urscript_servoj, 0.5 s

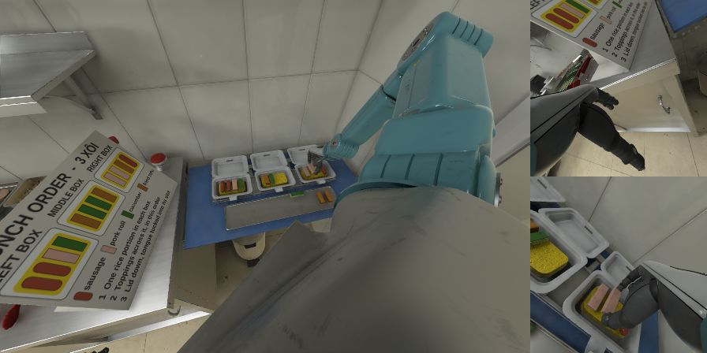R joints -31 110 -36 105 163 26 -27, 291 -589 72, 0 0 -100, 83 -56 0, 32, tips 15 14 125, 15 77 125, 7 44 64. L joints -29 21 -8 135 -1 -65 23, 281 237 41, 0 0 -100, -100 0 0, 96, tips 15 12 123, 21 -106 124, 4 -106 125. Torso joints 424. Base. Head -48 49. Camera 87 -57 627, 44 -48 -76, -74 -67 0
servoj([-0.5446, 1.9130, -0.6324, 1.8281, 2.8476, 0.4615, -0.4687]) # right
rq_move(171) # right
set_thumb([0.015, 0.014, 0.125]) # right
set_index([0.015, 0.077, 0.125]) # right
set_middle([0.007, 0.044, 0.064]) # right
servoj([-0.5069, 0.3650, -0.1457, 2.3593, -0.0106, -1.1297, 0.3960]) # left
rq_move(0) # left
set_thumb([0.015, 0.012, 0.123]) # left
set_index([0.021, -0.106, 0.124]) # left
set_middle([0.004, -0.106, 0.125]) # left
set_torso([0.424])
set_base([0.000, 0.000, 0.0000])
set_head([-0.8330, 0.8621])

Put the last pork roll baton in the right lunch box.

servoj([-0.7089, 1.8743, -0.4919, 1.7771, 2.8389, 0.4835, -0.4526]) # right
rq_move(166) # right
set_thumb([0.015, 0.012, 0.125]) # right
set_index([0.015, 0.079, 0.125]) # right
servoj([-0.5073, 0.3648, -0.1459, 2.3585, -0.0107, -1.1284, 0.3961]) # left
set_base([0.000, 0.000, -0.0003])
